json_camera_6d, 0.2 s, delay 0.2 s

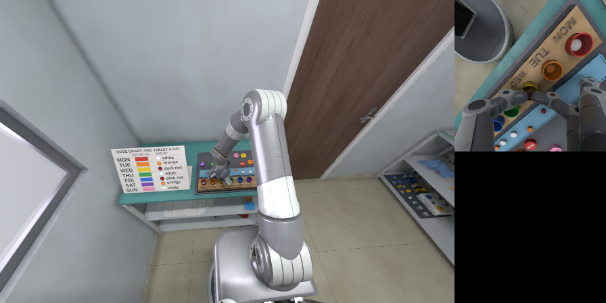R -35 186 983, 0 65 76, -69 -55 47, 6, tips 0 -17 158, 30 107 171, 0 12 160, -30 103 173. Base. Camera 921, 0 -65 -76
{"arm": {"position": [-0.035, 0.186, 0.983], "rotation": [-0.720, 0.527, -0.451, -0.694, -0.547, 0.468], "gripper": 0.006, "thumb": [0.000, -0.017, 0.158], "index": [0.030, 0.107, 0.171], "middle": [0.000, 0.012, 0.160], "ring": [-0.030, 0.103, 0.173]}, "base": [0.000, 0.000, 0.000]}

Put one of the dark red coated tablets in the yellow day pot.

{"arm": {"position": [-0.035, 0.188, 0.987], "rotation": [-0.721, 0.527, -0.451, -0.693, -0.547, 0.469], "gripper": 0.013, "thumb": [0.000, -0.021, 0.158], "index": [0.030, 0.108, 0.171], "middle": [0.000, 0.017, 0.160], "ring": [-0.030, 0.104, 0.173]}, "base": [0.000, 0.000, 0.000]}
